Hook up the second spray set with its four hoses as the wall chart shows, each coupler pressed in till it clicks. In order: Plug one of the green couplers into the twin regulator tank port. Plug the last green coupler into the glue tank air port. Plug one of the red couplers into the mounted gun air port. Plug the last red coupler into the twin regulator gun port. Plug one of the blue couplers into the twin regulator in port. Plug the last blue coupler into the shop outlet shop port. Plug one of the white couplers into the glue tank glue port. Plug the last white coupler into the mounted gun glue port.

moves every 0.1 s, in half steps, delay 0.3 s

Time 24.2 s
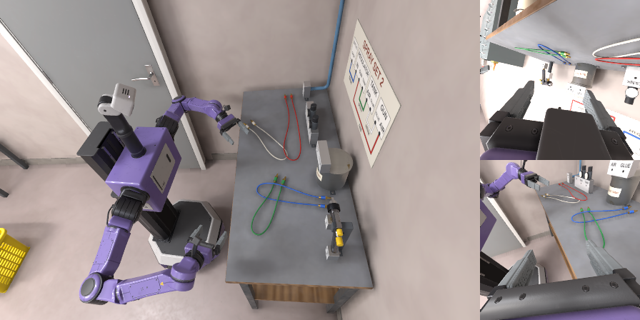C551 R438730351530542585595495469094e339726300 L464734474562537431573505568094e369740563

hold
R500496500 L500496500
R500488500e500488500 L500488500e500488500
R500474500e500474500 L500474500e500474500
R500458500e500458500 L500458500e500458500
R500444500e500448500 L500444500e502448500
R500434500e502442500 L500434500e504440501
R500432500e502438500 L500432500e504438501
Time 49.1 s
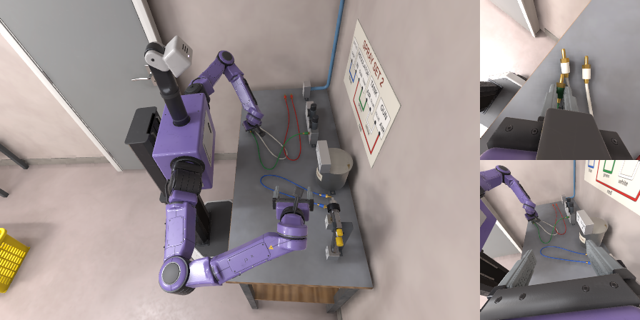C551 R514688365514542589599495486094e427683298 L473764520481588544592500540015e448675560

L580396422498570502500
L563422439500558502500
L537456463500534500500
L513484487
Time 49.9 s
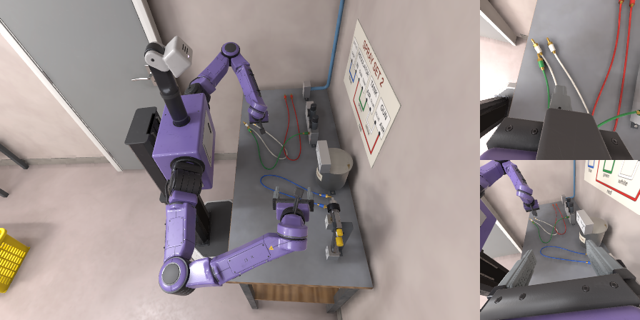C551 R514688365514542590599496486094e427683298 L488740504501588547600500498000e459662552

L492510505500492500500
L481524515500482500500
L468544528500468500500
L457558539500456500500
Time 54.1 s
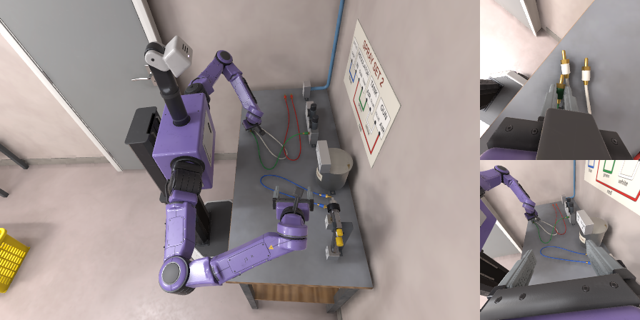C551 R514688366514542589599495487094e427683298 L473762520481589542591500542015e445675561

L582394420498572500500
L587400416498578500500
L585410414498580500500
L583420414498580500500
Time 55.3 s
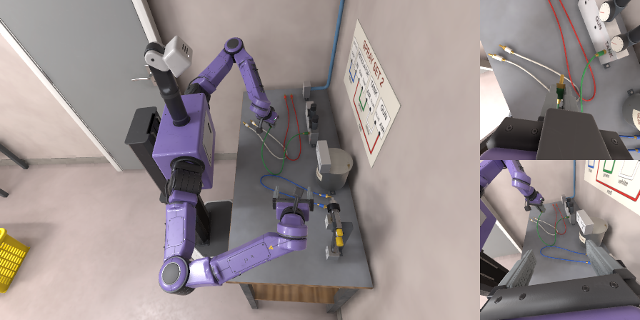C551 R514688365514542589599495486094e427683298 L508726483528590533575501434015e468653542

L571496409498580502500
L573496409498578502500
L569500415498572502500
L562500422498566502500
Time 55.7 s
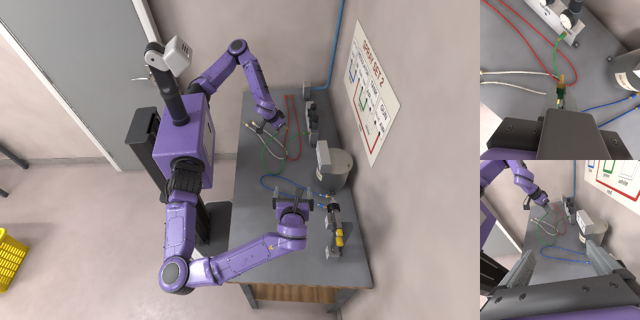C551 R514688365514542589599495486094e427683298 L517724470536591520545501411015e471653537

L549502440498552500500
L535502457498538500500
L522502476498522500500
L511502489
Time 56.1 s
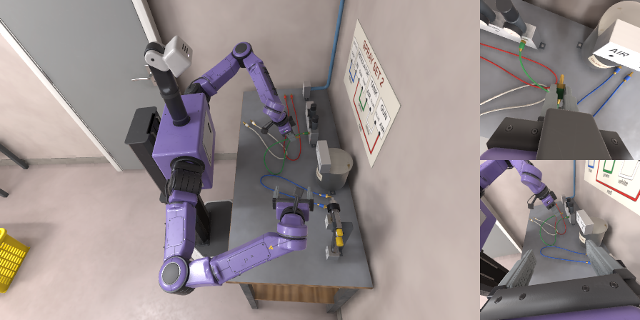C551 R514688365514542589599495486094e427683298 L528724456540592504507501400015e476654531

hold
hold
hold
hold
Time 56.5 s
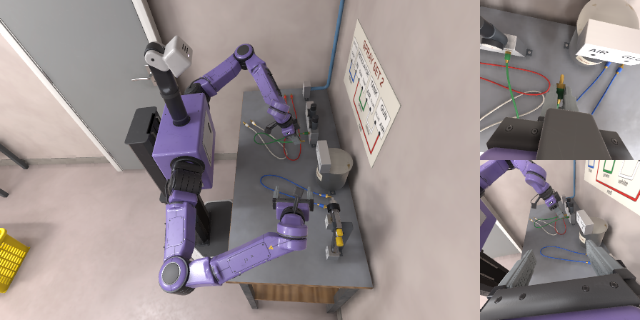C551 R514688365514542589599495486094e427683298 L532724452540592498493501400015e478655529

hold
hold
hold
hold
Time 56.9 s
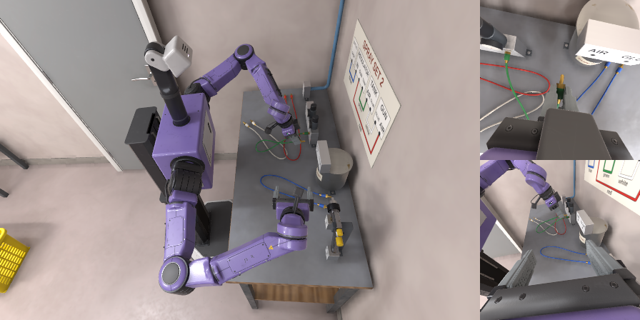C551 R514688365514542589599495486094e427683298 L532724452540592498493501400015e478656529

L507502486
L514504469
L524508448500500502500
L531510434
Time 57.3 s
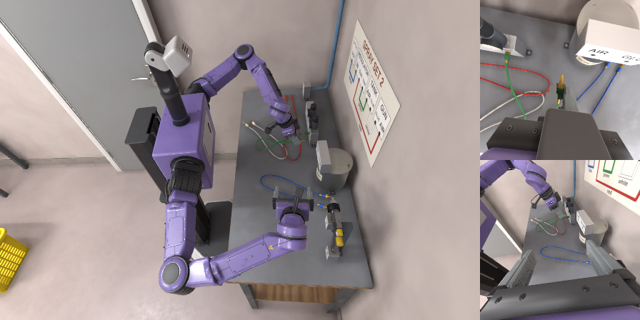C551 R514688365514542589599495486094e427683298 L532724452540592498493501400015e479656529

L537510433
L541510441498500500500
L539506461
L536502479
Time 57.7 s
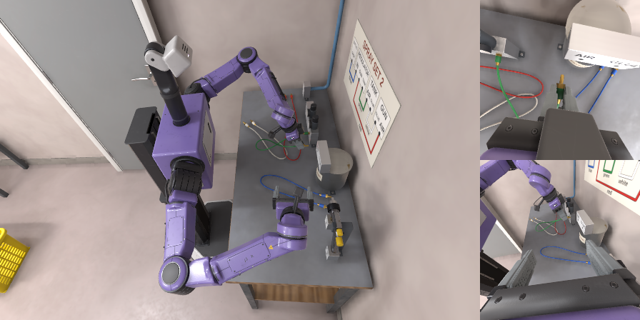C551 R514688365514542589599495486094e427683298 L536726443539592498494501400015e483656520

L529500492
L526500498
L524500498
L522498498
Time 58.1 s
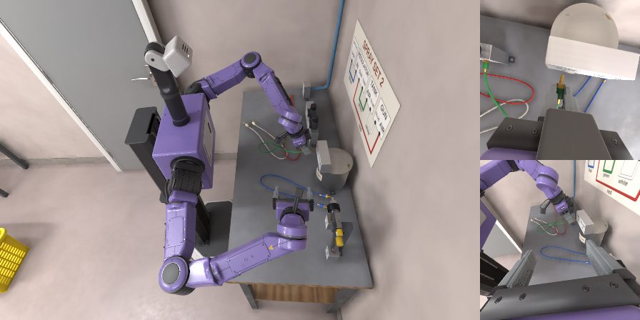C551 R514688365514542589599495486094e427683298 L542727438539592498494500400015e486658514

L518500499
hold
hold
hold
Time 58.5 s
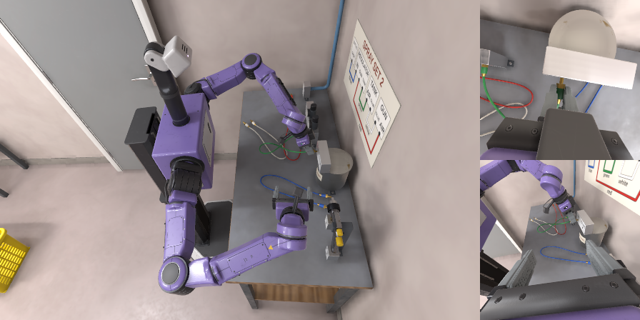C551 R514688365514542589599495486094e427683298 L545727438539592497493500400015e487659512

hold
L510500501
L516500499
L520500500
L524500498
L526500498
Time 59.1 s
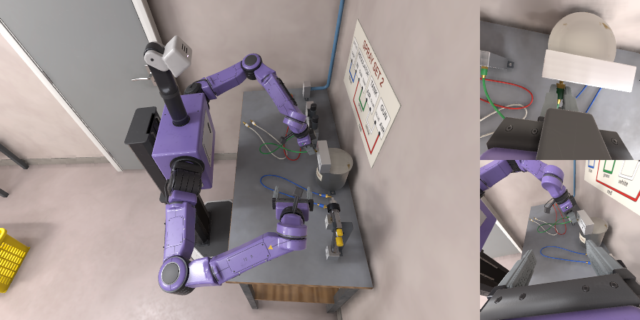C551 R514688365514542589599495486094e427683298 L546727438539592497493500400015e487659512

L528500498e504514496
Le502510500
hold
hold
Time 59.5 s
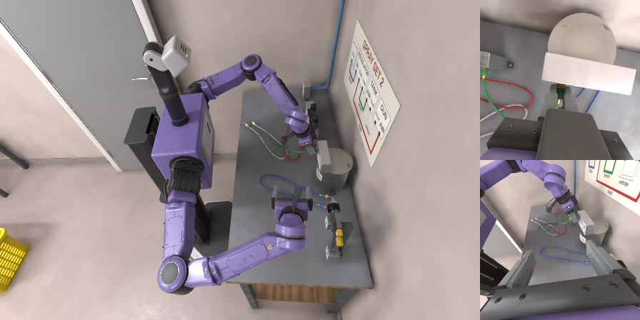C551 R514688366514542589599495486094e427683298 L547727438538593498494500400015e487659510

hold
L510500501
L500500500
L496500502
L492500501
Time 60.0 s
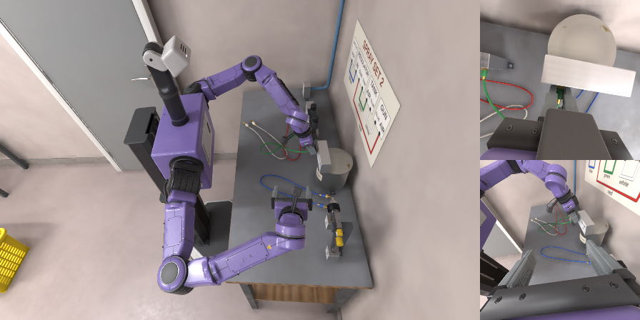C551 R513688366514542589599495487094e427683298 L548727438537593498494500400015e487660511

hold
hold
L492500499
hold
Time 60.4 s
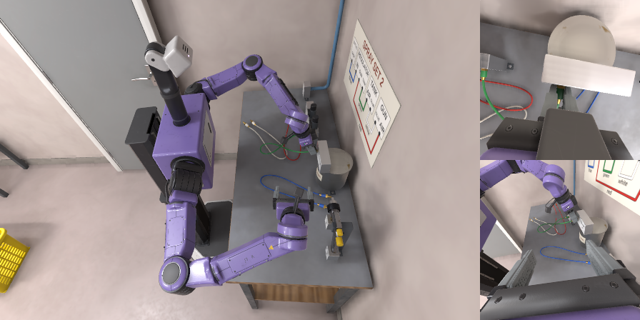C551 R514688365514542589599496486094e427683298 L548727438539592497494500400015e487660512

hold
L492500499500500502519
L494500500
L498498502
L502496502
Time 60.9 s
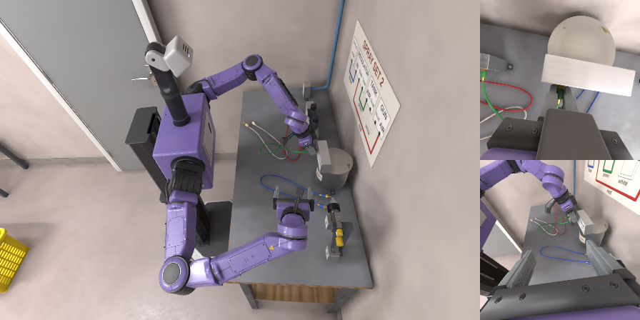C551 R515688365514542589599496486094e427683298 L548727438540592497494500400015e487660512

L494484502
L481466507
L463450533500492500500
L453448567500482500500
